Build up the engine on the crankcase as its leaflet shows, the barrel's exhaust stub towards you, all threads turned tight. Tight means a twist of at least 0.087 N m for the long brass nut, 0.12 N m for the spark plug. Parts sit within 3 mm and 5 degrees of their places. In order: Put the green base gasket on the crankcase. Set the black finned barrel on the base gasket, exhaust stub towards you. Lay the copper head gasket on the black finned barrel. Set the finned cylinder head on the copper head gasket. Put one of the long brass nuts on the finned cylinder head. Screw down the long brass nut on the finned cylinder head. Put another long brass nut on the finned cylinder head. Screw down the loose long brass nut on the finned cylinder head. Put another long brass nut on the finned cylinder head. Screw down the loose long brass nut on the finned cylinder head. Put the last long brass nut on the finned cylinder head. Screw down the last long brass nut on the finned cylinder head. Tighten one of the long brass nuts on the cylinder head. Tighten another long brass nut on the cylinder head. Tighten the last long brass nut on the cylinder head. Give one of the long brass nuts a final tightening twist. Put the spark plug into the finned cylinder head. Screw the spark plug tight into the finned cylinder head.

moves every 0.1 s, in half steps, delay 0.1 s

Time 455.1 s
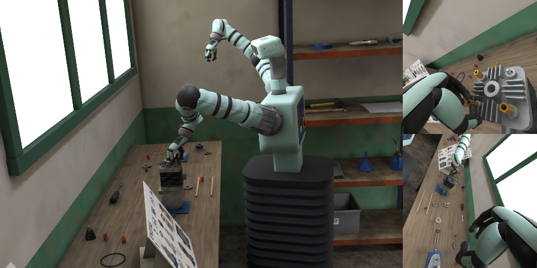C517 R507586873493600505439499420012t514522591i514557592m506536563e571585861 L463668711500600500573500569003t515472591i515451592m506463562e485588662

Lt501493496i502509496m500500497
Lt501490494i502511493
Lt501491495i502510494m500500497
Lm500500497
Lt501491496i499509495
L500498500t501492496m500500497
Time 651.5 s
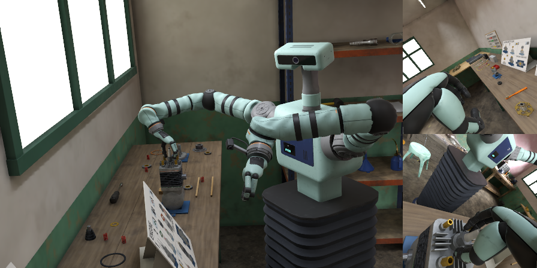C517 R456663718500600499582499443036t513515604i520563605m505564605e504612755 L519621503469591472500530595013t514479591i514443591m506464562e608582532

R504494495502392501500
R503494497502392501500
R505496498502392501500
R505496498503392499500
R503496499503392499500
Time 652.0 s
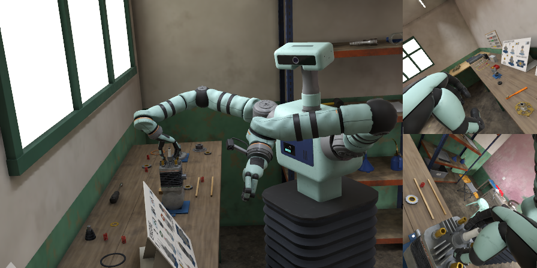C517 R456663717500600499591501540037t513514604i520564605m506564605e496605743 L519621503469591472500530596013t514479591i514443591m506464562e608582532

R503496499502392501500
R504496500500394500500t500502500i500498500m500497500
R506496501500396500500t500508500i500492500m500492500
R506496501500394500500t500512500i500489500m500489500
R504498502500394500500t500506500i500498500m500498499
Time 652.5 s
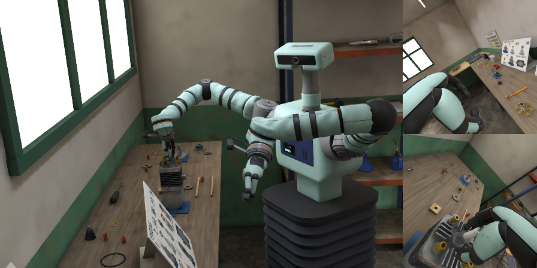C517 R456662717500600500511500599029t513518604i520559605m506559605e500598745 L519621502469591472500530596013t514479591i514443591m506464562e608582532

R504498502500404500500t501513497i499495499m499495498
R503498499500440500500t502519493i498491497m499492496
Rt502520492i499489497m499490496
Rt501516495i499488497m500490497
R499500497500510500500t502517494i499487496m500489496
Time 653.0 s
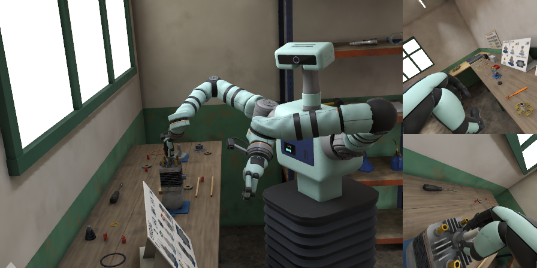C517 R457663717500600500455500589014t513529602i520557605m504555604e508597754 L519621503469591472500530595013t514479591i514443591m506464562e608582532

R500500500499548502500t502518493
R498500499499588502500t503518492
R499500497500606500500t504520492i498486496m500488496
R498500499500610500500
R500500500500610500500
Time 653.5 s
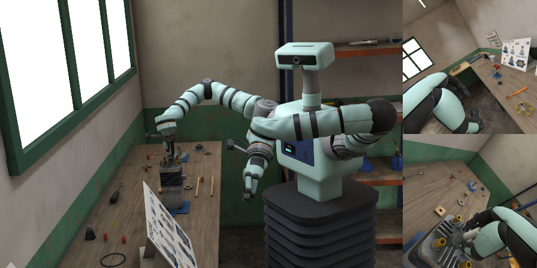C517 R456663717500600500518500598013t512529603i521556605m505554604e501598747 L519621502469591472500530596013t514479591i514443591m506464562e608582532

R500500500500612500500
R499500502500612500500
R501500503499610502500t504518493i497487496m500490496
R501500503499610502500
R503502503500612500500t504517493i498488496m500492496
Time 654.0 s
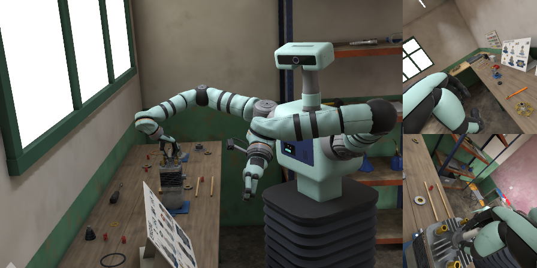C517 R456663717499600500594501534013t513529603i520555605m505552605e496604742 L519621502469591472500530596013t514479591i514443591m506464562e608582532

R503502503501610498500t503516494
R503502503500610500500t503516494i498489497m500494497
R505500504500612500500t503517494
R505500504498612499500
R506502502498610499500t503518493m500493497
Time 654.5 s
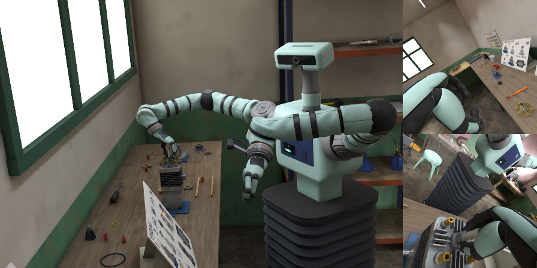C517 R455663718499600501577501436013t513528603i520555605m505552604e502612753 L519621503469591472500530596013t514479591i514443591m506464562e608582532

R507500503498610499500
R506500501496612498500
R506500501496604498500
R507500499496566498500
hold
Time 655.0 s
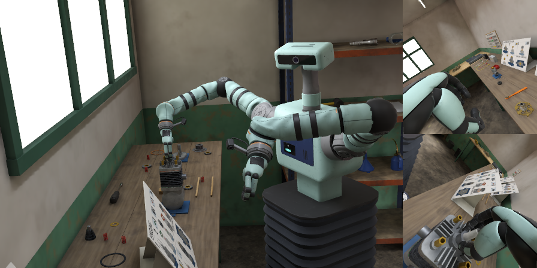C517 R456663719500600501490501400013t512528603i520555605m505552604e520601765 L519621503469591472500530595013t514479591i514443591m506464562e608582532

Rt505517494m500493497
hold
R505500498t504513496i499493498m500495498
R505500498500496500500t501504499i500498499m500498499
R505500498500492500500t499500500i500501500m500501500
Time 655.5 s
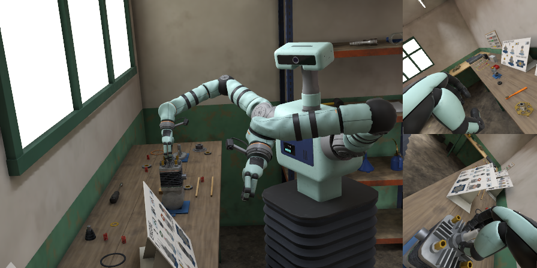C517 R456663719499600500487500401014t512527603i520554605m505552604e522599765 L519621503469591472500530595013t514479591i514443591m506464562e608582532

R505498498499490497500t499499500i500501500m500502500
R505498498499490497500t500499500i500502500m500503500
R505498498499490497500t500498500i500503500m500503500
R503498499500484500500t501494500i500506500m500506500
R503496499500450500500t501490500i500507500m501510500
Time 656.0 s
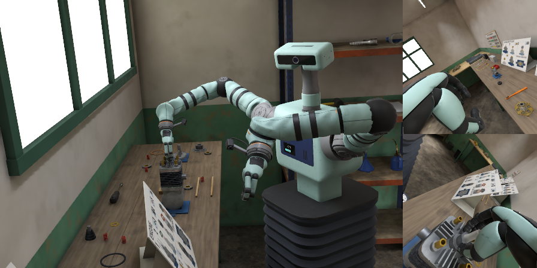C517 R456663718500600500498500400020t511524604i520557605m504555604e521601765 L519621503469591472500530595013t514479591i514443591m506464562e608582532

R503496499501416498500t501491500
R498498499501402498500
R499498497501398498500t501498501m500501501
R500498496501398498500i500501500
R502496496503398499500
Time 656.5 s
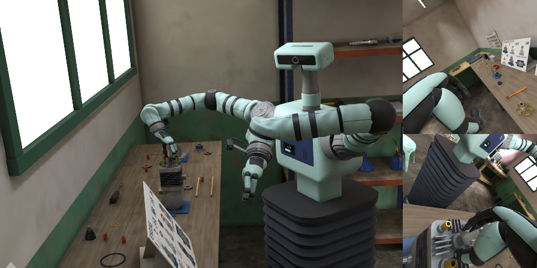C517 R456663718500600499572500431037t512514604i520563605m505565605e506613757 L519621503469591472500530595013t514479591i514443591m506464562e608582532

R504494495502398501500
R504494495502398501500
R504494495503396499500
R503494497503396499500
R503496499502398501500
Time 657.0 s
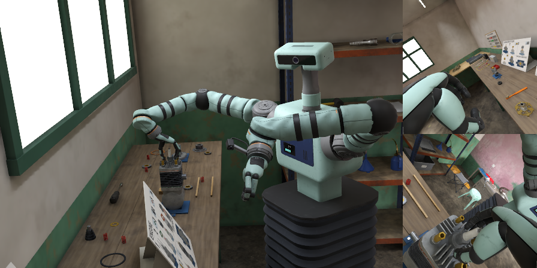C517 R456663717500600499597500523037t513515605i520564605m505564605e496608744 L519621503469591472500530596013t514479591i514443591m506464562e608582532

R504496500502398501500
R504496500503398499500
R504496500501398498500
R504496500500400500500
R504496500500400500500
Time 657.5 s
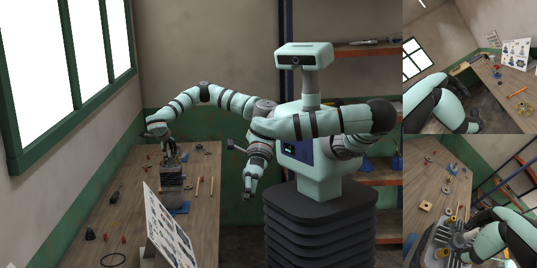C517 R456663717500600500534500594037t513515605i520564605m505564605e498600744 L519621503469591472500530596013t514479591i514443591m506464562e608582532

R506496502500400500500
R506496502500400500500t500504500i500498500m500497500
R504498502500400500500t500509500i500492500m500491500
R504498502498400499500t500511500i500489500m500489500
R503496503498400499500t500504499i500498500m500498499
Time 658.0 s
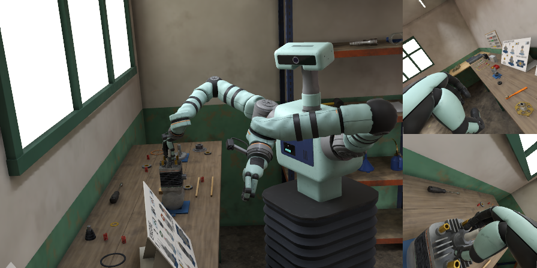C517 R456663717500600501440499580027t513520605i520560605m505559606e509598756 L519621503469591472500530596013t514479591i514443591m506464562e608582532

R503496503498406499500t501511497i499496499m500495498
R504498502497442501500t502518493i499493497m500491495
Rt502523491i499489497m500488495
R501498498t501516493i499491497m500490496
R502498496500508500500t501513495i499492498m500491497
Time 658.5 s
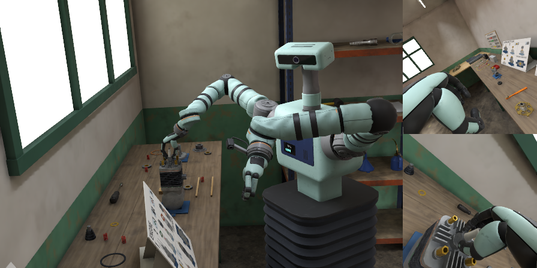C517 R457663718500600500407500537015t513529603i520556605m505556604e523598766 L519621503469591472500530595013t514479591i514443591m506464562e608582532

R501498498500548500500t502516494i499491497m500490496
R499498497500590500500t503518493i499489497m500489496
R500498496500608500500t503520492m500489496
R500500496500610500500t503521492i498488497m500488496e425498435
R499500497500610500500t504521492
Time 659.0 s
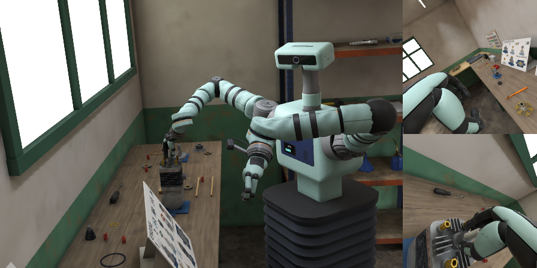C517 R457663717500600500449501586014t512529603i521555604m505555604e511599758 L519621503469591472500530596013t514479591i514443591m506464562e608582532

R500498500502612501500
R501500498502612501500
R501500498502612501500
R500500500500612500500
R502500501500612500500
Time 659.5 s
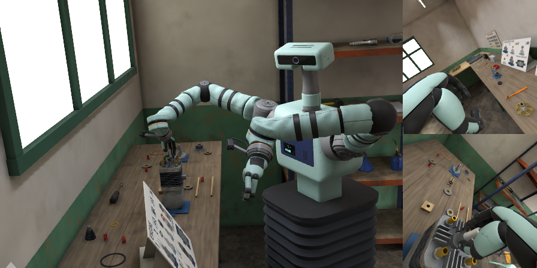C517 R456663717500600500549500587014t513529603i520556605m506555605e498600744 L519621503469591472500530596013t514479591i514443591m506464562e608582532

R502500501500612500500
R502502501500610500500
R504502502500610500500t503519492m499490495
R504502502500612500500
R504502502500612500500
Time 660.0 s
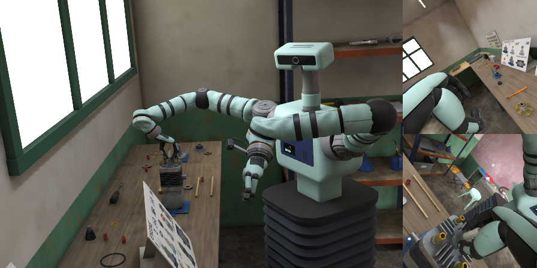C517 R455663718500600500600500501014t514528603i520555605m505553604e496608744 L519621503469591472500530596013t514479591i514443591m506464562e608582532

R506502502500610500500
R506502502498610499500t502521491m500492497
R506502501498612499500
R506502501498612499500t502523490
R506500501496604498500
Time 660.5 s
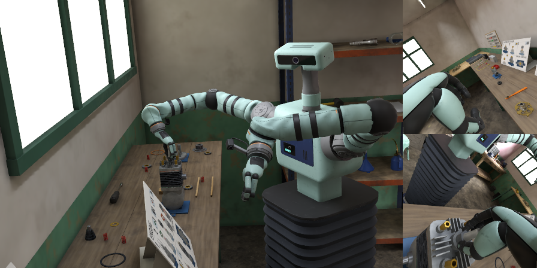C517 R456663718499600501551501414014t514527603i520554605m505552604e507612758 L519621503469591472500530596013t514479591i514443591m506464562e608582532

R505500498496566498500
hold
Rt504522491i498490497
hold
Rt503516494i499493498m500494498
